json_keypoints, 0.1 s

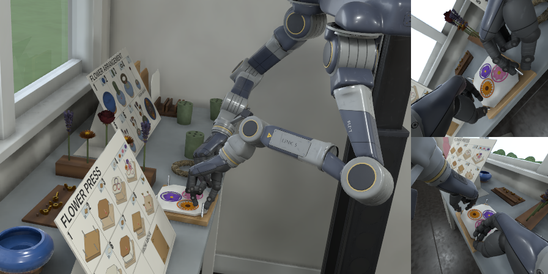R 345 68 57, -20 43 -88, 91 42 0, 5, tips 15 38 124, 25 59 126, 6 58 126, -10 40 66, -22 39 60. L 390 184 54, 10 24 -97, -92 38 0, 6, tips 16 -31 125, 16 -59 125, 6 -44 74, -10 -41 66, -21 -39 60. Base. Camera 534 1426 730, -10 -92 -37, -99 8 9
{"right": {"points": [368.9, 16.7, 162.5, 334.0, 62.5, 56.5, 356.9, 73.1, 56.5], "thumb": [15.3, 38.0, 124.3], "index": [24.6, 58.7, 126.1], "middle": [6.0, 57.8, 126.1], "ring": [-10.1, 40.3, 66.2], "little": [-21.7, 38.8, 60.0]}, "left": {"points": [378.8, 155.9, 170.0, 378.5, 189.5, 54.1, 402.4, 179.5, 54.1], "thumb": [15.5, -30.8, 124.8], "index": [15.9, -59.5, 125.0], "middle": [6.2, -44.0, 74.5], "ring": [-10.1, -40.7, 66.3], "little": [-21.0, -39.3, 59.8]}, "base": [0.0, 0.0, 0.000]}

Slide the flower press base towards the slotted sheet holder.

{"right": {"points": [363.9, -2.3, 162.1, 331.4, 44.8, 56.1, 350.4, 53.3, 56.1], "thumb": [15.3, 38.1, 124.3], "index": [22.8, 55.1, 124.3], "middle": [5.9, 53.7, 124.4], "ring": [-10.4, 40.4, 65.8], "little": [-21.4, 38.8, 60.0]}, "left": {"points": [379.0, 137.8, 169.8, 380.0, 171.1, 53.9, 401.7, 161.7, 53.8], "thumb": [15.2, -33.7, 124.2], "index": [15.8, -59.4, 125.3], "middle": [6.2, -43.6, 75.0], "ring": [-10.2, -40.9, 66.3], "little": [-21.4, -38.4, 59.3]}, "base": [-0.1, -0.2, -0.001]}
